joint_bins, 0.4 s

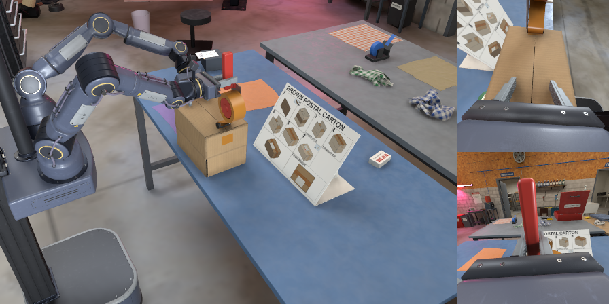R joints 31 25 31 109 -5 -40 -30, 647 -278 404, 100 0 0, 0 -100 2, 22. L joints -6 63 6 56 28 59 -96, 630 -55 209, 0 -77 -64, -100 0 0, 70. Torso joints 569. Base. Camera -30 -1380 1083, 41 68 -61, 86 -51 1

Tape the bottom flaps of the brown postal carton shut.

110 129 121 131 144 120 103 0 128 128 128 128 128 128 128 162 128 128 128 128
